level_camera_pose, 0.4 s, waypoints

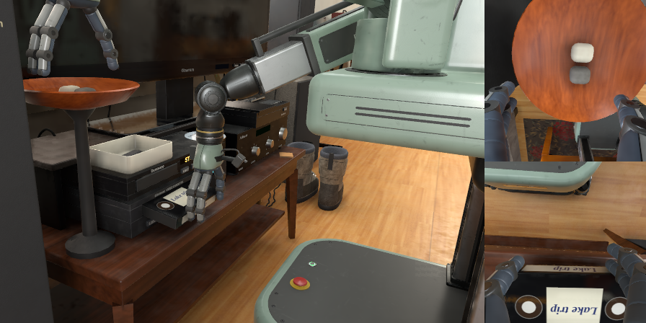R -61 365 812, 0 100 0, -36 0 -93, 110, tips 0 -64 146, 12 63 147, -12 63 147. L -267 52 656, 0 100 0, 46 0 89, 126, tips 0 75 145, 12 -74 147, -12 -74 147. Camera 417, 1 30 95, 100 -4 0
R485591453500600500464500407110t500500500i500500500m500500500 L433513414500600500546500589126t500500500i500500500m500500500

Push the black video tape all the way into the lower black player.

R475589454500600500462499408111t500499500m500501500
